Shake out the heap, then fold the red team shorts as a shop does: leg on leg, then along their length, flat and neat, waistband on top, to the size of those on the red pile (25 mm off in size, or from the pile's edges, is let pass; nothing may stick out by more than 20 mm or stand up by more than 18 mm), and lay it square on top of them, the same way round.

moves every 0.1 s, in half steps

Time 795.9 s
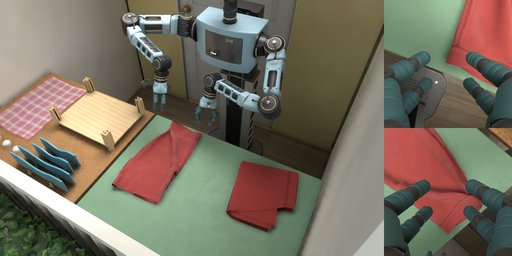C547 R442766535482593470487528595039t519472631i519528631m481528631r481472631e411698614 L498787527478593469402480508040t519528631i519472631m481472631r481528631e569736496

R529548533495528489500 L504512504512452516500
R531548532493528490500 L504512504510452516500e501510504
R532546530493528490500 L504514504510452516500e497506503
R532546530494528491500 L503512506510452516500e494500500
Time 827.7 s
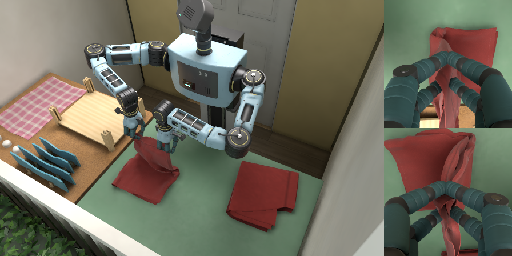C547 R421761485499600497551503586000t519492628i519502626m481509629r481491629e380699550 L459762464498600496449496414000t519504631i519495632m481491631r481508632e528718433

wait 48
R499502496 L499502496
R496508490499500501500 L496508490
R490514481 L492514480499500501500
R489520474497500503500 L489518474
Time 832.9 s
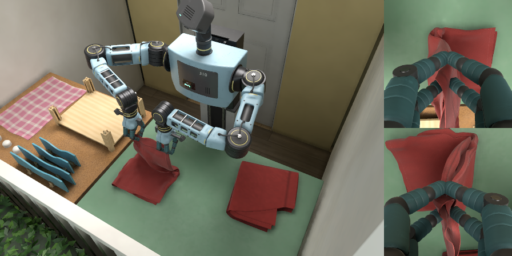C547 R420762483498600497551504586000t519492628i519502626m481509629r481491629e380699549 L458763463498600496449496414000t519504631i519495632m481491631r481508632e528719433

R485524467497500503500 L485524467497498503500
R481528463496500504500 L482528462
R477534456496500504500 L478534454496500504500
R474540450494500503500e505508470 L477538450494500503500
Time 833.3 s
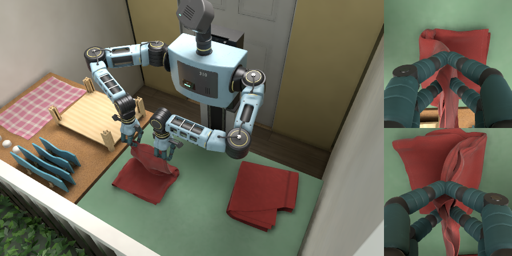C547 R417767478497600495551506586000t519492628i519502626m481509629r481491629e381701546 L455767457497600495449495414000t519504631i519495632m481491631r481508632e528720433

R473544446493500504500 L473544446493500504500
R471548444493500504500 L471546444
R470550443493500504500 L473550443494500506500
R468552444493500504500 L473550443494500506500
